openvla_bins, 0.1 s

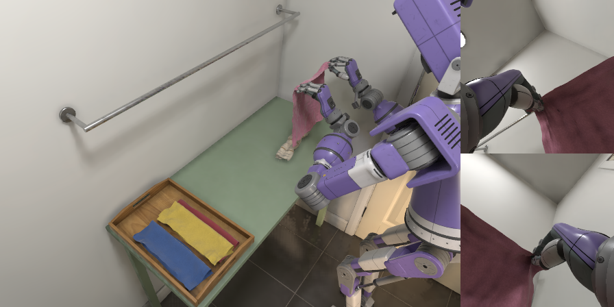R 408 -363 1296, -79 -38 49, -5 -75 -66, 0, tips 15 42 124, 22 51 126, 4 49 126, -13 47 122. L 269 -240 1166, -79 -38 49, 5 75 66, 0, tips 16 -42 126, 23 -53 126, 5 -49 127, -13 -47 122. Base. Camera 972, -2 -74 -68

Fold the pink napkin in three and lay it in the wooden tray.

128 128 128 128 128 128 1 128 128 128 128 128 128 128 128 128 128 128 128 128 128 128 128 128 128 0 128 128 128 128 128 128 128 128 128 128 128 128 134 132 135
